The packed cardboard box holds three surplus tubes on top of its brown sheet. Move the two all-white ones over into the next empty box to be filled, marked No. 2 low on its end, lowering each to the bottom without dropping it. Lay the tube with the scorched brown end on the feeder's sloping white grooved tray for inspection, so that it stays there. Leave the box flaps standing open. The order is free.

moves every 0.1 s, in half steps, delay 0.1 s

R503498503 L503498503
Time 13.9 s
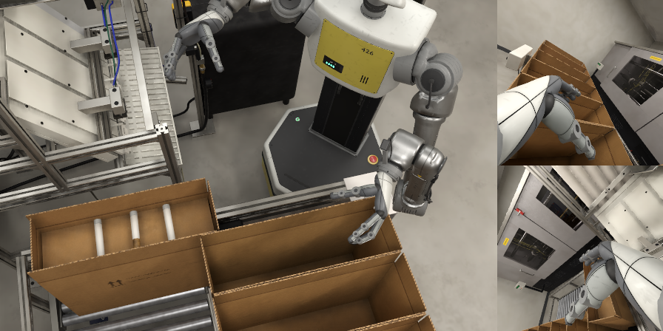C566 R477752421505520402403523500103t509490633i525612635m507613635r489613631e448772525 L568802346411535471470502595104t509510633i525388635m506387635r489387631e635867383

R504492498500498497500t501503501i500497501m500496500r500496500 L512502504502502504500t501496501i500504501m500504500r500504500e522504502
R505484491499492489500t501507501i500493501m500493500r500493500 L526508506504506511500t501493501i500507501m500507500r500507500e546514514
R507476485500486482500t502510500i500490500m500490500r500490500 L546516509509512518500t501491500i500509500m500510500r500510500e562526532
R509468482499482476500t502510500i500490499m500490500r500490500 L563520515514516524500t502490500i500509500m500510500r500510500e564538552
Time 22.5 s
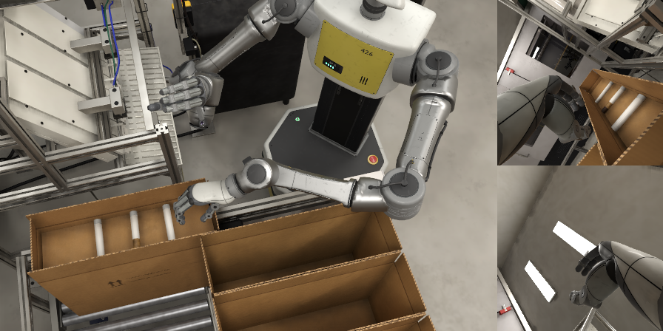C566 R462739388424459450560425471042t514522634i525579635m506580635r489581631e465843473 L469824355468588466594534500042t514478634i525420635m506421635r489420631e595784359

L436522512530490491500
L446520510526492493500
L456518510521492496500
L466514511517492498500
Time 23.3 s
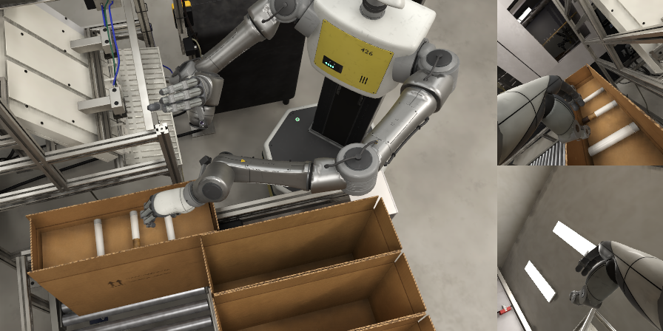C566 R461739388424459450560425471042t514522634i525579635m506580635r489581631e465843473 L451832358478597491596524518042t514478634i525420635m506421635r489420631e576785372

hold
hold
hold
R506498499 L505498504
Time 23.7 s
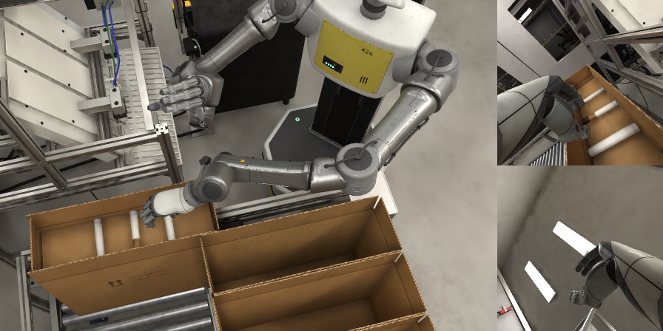C566 R462739388424458450560425471042t514522634i525579635m506580635r489581631e465843473 L451832358477597491595524518042t514478634i525420635m506421635r489420631e576785372

L506496505
R507496501 L506496502
hold
R504496501
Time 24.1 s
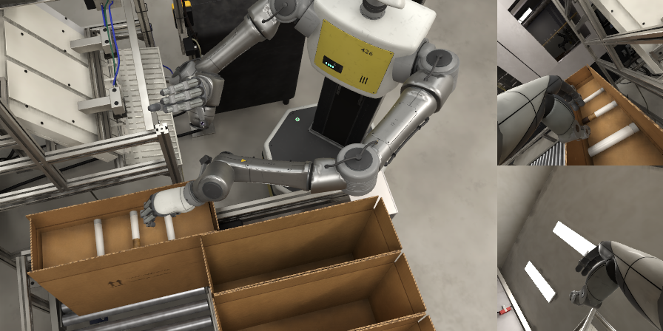C566 R462739387424458450560425471042t514522634i525579635m506580635r489581631e466843473 L451832359477597491595524518042t514478634i525420635m506421635r489420631e576785371

hold
L506510502
L508534499
L511562496500498500500e499540502
L509584495e495552503
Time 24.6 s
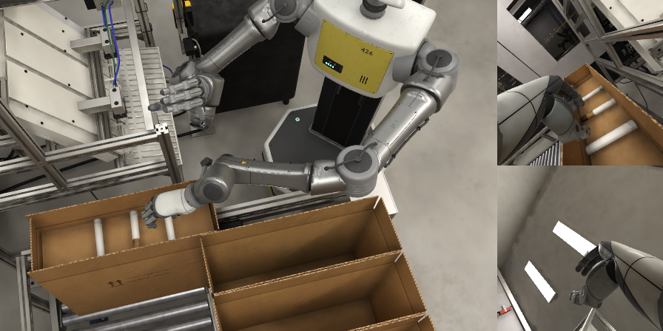C566 R462738387424458450560425471042t514522634i525579635m506580635r489581631e466843472 L452839358478597490595524518042t514478634i525420635m506421635r489420631e577789371

L509590495e498560506
L509586495502498501500e497560507
L509572495t500497500i500503500m500503500r500503500
L507556498500500500500t501495500i500505500m500505500r500505500
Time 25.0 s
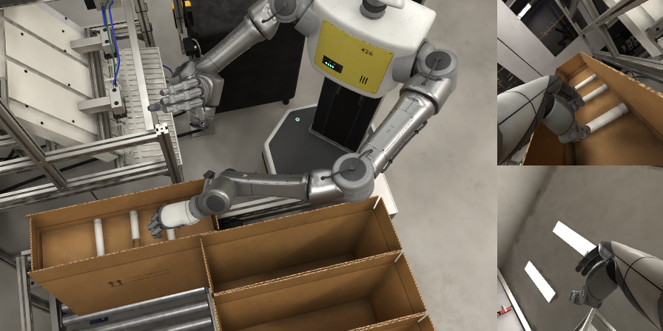C566 R462739387424459450560425471042t514522634i525579635m506580635r489581631e466843472 L453857357478597491595524519040t514478634i525421635m506421635r489420631e577800371

L504536498i500505500m500505500r500505500
L506522499t501496500i500505500m500505500r500505500
L504514501t500497500i500505500m500505500r500505500
Lt500497500i500505500m500505500r500505500
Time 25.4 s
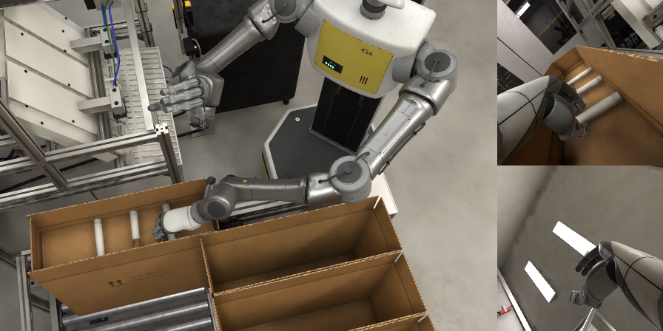C566 R462738387424458450560425471042t514522634i525579635m506580635r489581631e465843472 L453863356478597491595523519028t515472634i525428635m506428635r489427631e576805373

Lt501497500i500505500m500505500r500505500
Lt501497500i500505500m500505500r500505500
Lt501496500i500505500m500505500r500505500
Li500505500m500505500r500505500
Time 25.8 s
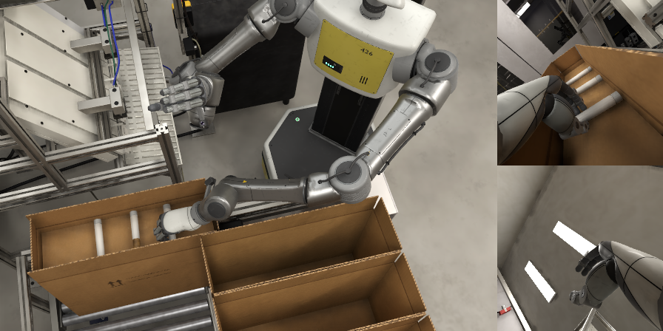C566 R462739387424458450560425471042t514522634i525579635m506580635r489581631e466843472 L453863356478597491595524519019t515469634i525434636m506434636r489434631e576805373

Lt500501500i500506500m500500499r500505500
Lt500495499i500502499m500501499r500505500
L504492501t501488497i499504498m500502499r500501499
L504482501t502483495i499505497m500504498r500502499
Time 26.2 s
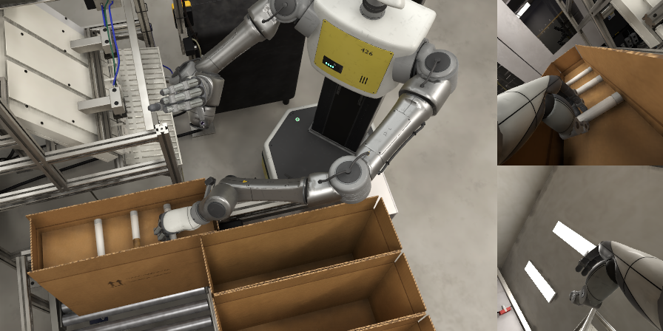C566 R462739387424458450560425471042t514522634i525579635m506580635r489581631e466843472 L453863356478597491595524519017t515469634i525436635m506435635r489437632e576804373

L506466502t501485496i499507498m500504499
L505450504t501486496i499508497m500505498r500502499
L502432507t501487496
L502416510t501486496e495446496
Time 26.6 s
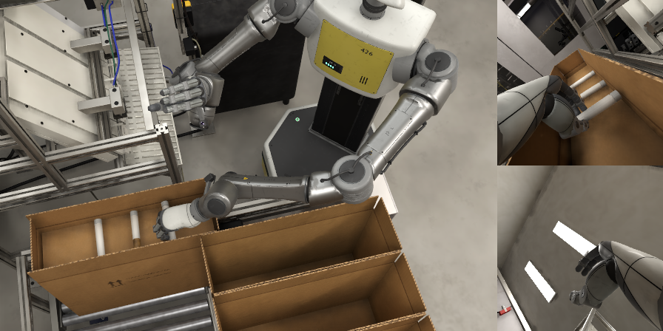C566 R462739387424458450560425471042t514522634i525579635m506580635r489581631e466843472 L453853356478597491595524519015t516467634i525436635m507436635r489437631e577799371

L503406513t501486497e497436497
L502398510t501486497e496436502
L501416511491504498500t501486496r500501500e495448506
L502442510477510497500t501486496e490456510
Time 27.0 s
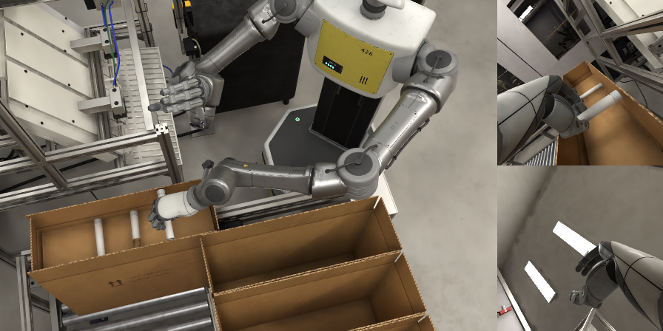C566 R462738387424458450560425471042t514522634i525579635m506580635r489581631e466843473 L453834358478597489595524518015t516468634i525436635m507436635r489437631e577786370

R494506498501500493500 L502464510468516495500t501486496i499507498e491468511
R482518491501502486500 L507472508467518494500t501486496r500502499
R470530486503504477500 L512474507468518495500t501486496
R463540483504504470500 L519478505468518495500t501486496
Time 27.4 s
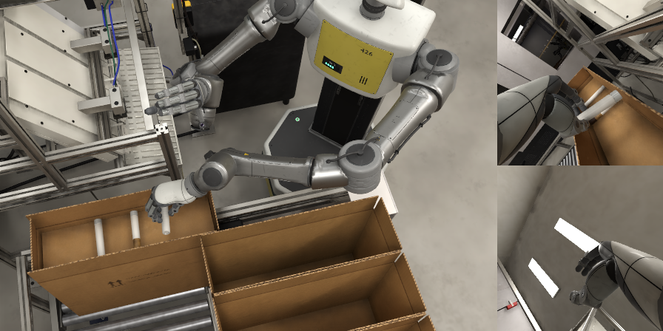C566 R457743386420466450552420470042t514522634i525579635m506580635r489581631e467844471 L453828359479593469597522500015t516467634i525436635m507436635r489437631e578779371

R457546480505506465500 L526480506470520496500t501486496r500501500
R452548479505506463500 L530482504471522494500t501486496
R452550477506506461500e519508480 L537482502472524493500t501486496
R452552477506508461500e519504477 L542480498472524493500t501486496r500502499
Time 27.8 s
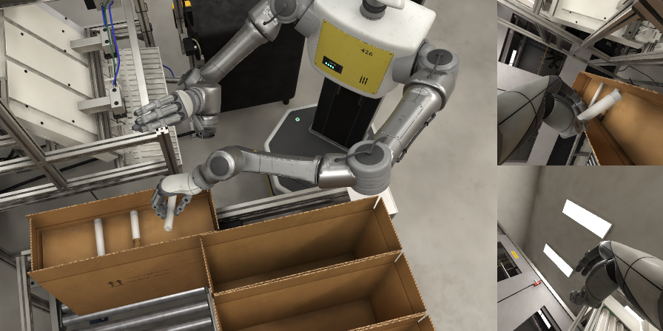C566 R446754381413490453529411465042t514522634i525579635m506580635r489581631e471847468 L459824359476585453597516481015t516467634i525436635m507436635r489437631e583774368

R454552478506508461500 L552480496474526494500t501486496
R454552478506508461500 L559482494475526493500t501486496
R455550476506508461500 L567482490478526490500t501486496r500501500
R452552477505510463500 L573482487479526488500t501486496e558444485
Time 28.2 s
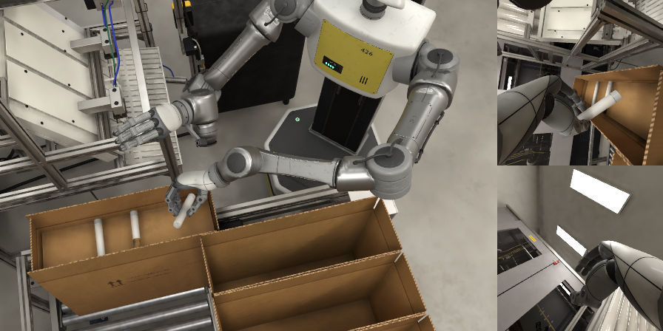C566 R436767376411517457501408461042t514522634i525579635m506580635r489581631e475848462 L470820357470576442592506460015t516467634i525436635m507436635r489437631e594767362

R452554477505510463500 L578480486480528486500t501486496e560440489
R454554478503510461500 L581482486479528485500t501486496r500502499e562438494
R456554478503510461500 L585486484480526484500t501486496
R458554476503510461500 L587488485481526482500t501486496
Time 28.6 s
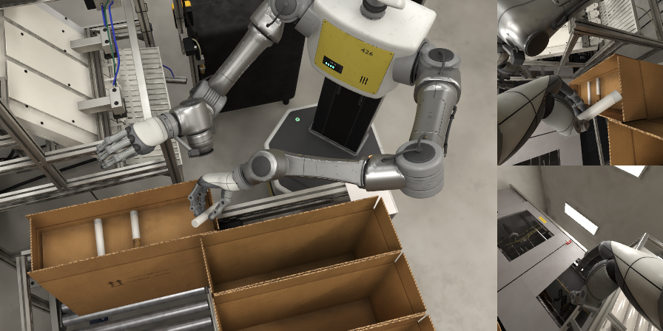C566 R425780371417542464474413459042t514522634i525579635m506580635r489581631e480847456 L486816354465569437582490443015t516467634i525436635m507436635r489437631e608754360

R458554476505510463500 L587492485482524478500t501486496r500501500
R458556476505510463500 L587496485480522476500t501486496
R458556476503512461500 L584500486482520475500t501486496
R459556477503512461500 L583504487483520473500t501486496r500502499e520424542
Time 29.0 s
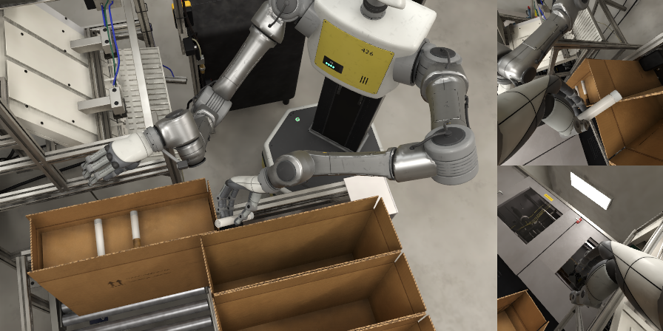C566 R416793366429564472448425460042t514522634i525579635m506580635r489581631e483843448 L504816350464565433568469433015t516467634i525436635m507436635r489437631e619740364

R462558477502512463500 L580508490484518472500t501486496e509426549
R462558480502512463500 L580512490484516469500t501486496e503438544
R462560480502512463500 L577516488486514466500t501486496r500501500e498456534
R465560479502512463500 L573516487491512464500t500486496
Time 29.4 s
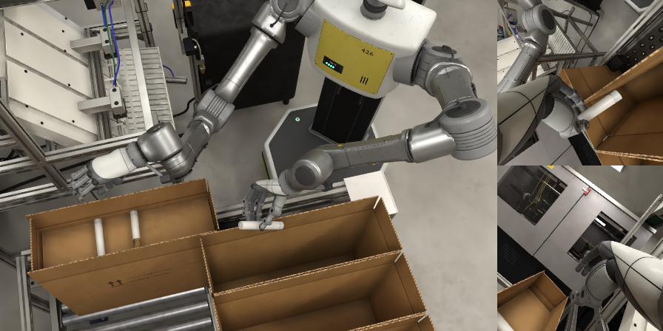C566 R409807361447582478426443464042t514522634i525579635m506580635r489581631e485836441 L520818347468564430550449430015t516467634i525436635m507436635r489437631e623727372

R468562479502514463500 L565518486497510462500t500486496
R472560480501514464500 L559518484503508461500t500486496
R477558484501512467500 L548516482507508462500t500486496r500502499
R480554486501512470500 L539512483512506463500t500486496
